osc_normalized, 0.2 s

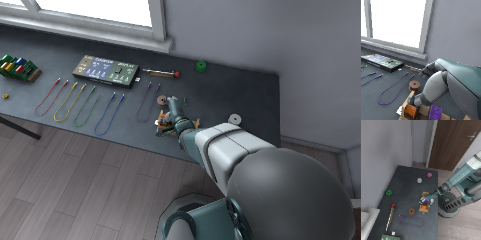R 5 587 131, -40 49 -78, 47 84 28, 60, tips 15 9 124, 21 84 125, 5 84 126. Base. Head 72 63. Camera -40 233 735, 14 43 -89, 95 -32 0

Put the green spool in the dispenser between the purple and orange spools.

[0.000, 0.000, 0.000, 0.000, 0.000, 0.000, -0.25, 0.000, 0.000, 0.000, 0.000, 0.000, 0.000, 0.000, 0.000, 0.000, -0.012, 0.000, -0.012, 0.000, 0.000]
